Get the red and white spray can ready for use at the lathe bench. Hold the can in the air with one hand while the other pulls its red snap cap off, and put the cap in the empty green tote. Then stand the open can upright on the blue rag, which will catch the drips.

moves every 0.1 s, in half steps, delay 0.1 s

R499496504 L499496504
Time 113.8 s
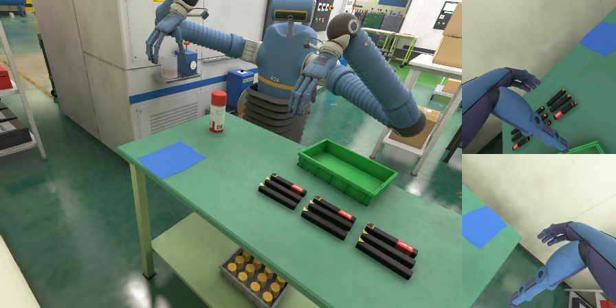C532 R442560506500600500435500424116t515473639i523611642m506611642r489611637e412546634 L558569438500600500565500576116t515527639i523389642m506389642r490388637e672587473

R506506507496498495500
R514520513490492488500
R522534519486488481500
R525538522483486476500
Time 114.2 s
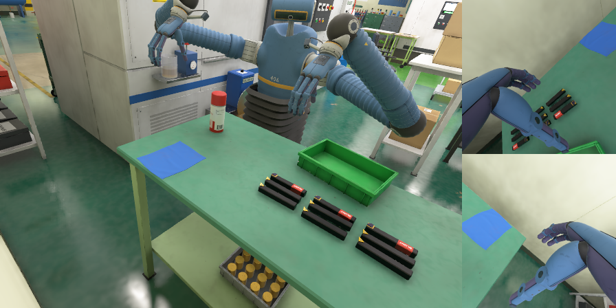C532 R444563507506600496438500421116t515473639i523611642m506611642r489612637e411549636 L558569438500600500565500576116t515527639i523389642m506389642r490388637e672587473

R530544523480484473500
R532548524480482473500 L501496502
R532548524480482473500
R531548522481482470500
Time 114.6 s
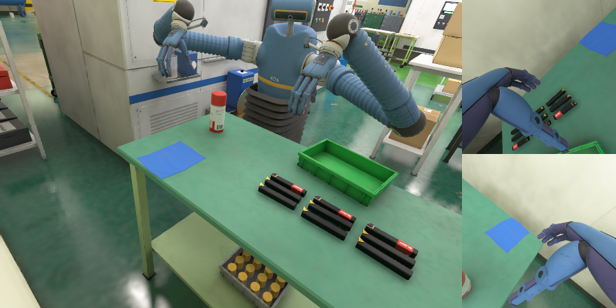C532 R452573511525595484449499414116t515473639i523611642m506611642r489612637e406563647 L558569439500600500565500576116t515527639i523389642m506389642r490388637e672587473

R531550522481482470500
R531550522479482471500
R531550522479484471500
R533552520479484471500
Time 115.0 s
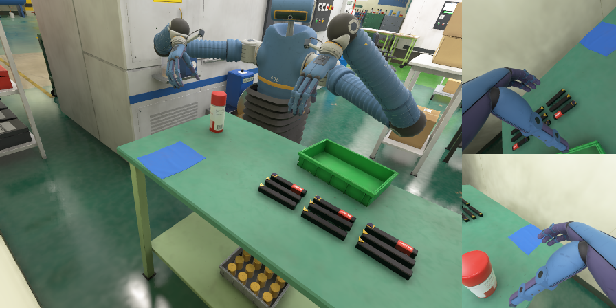C532 R460584514547585475460495409116t515473639i523611642m506611642r489612637e403580658 L558569438500600500565500576116t515527639i523389642m506389642r490388637e672587473

R533552520480482473500
R531550520481482472500e505572538
R528546519482484474500e508566533
R525542516483486476500
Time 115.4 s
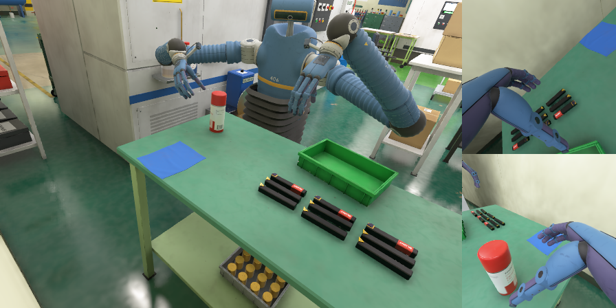C532 R468595518566570471470488405116t515473639i523611642m506611642r489612637e404596667 L558569438500600500565500576116t515527639i523389642m506389642r490388637e672587473

R525538516486488479500
R523534514489492484500
R517522510493494492500
R508508506
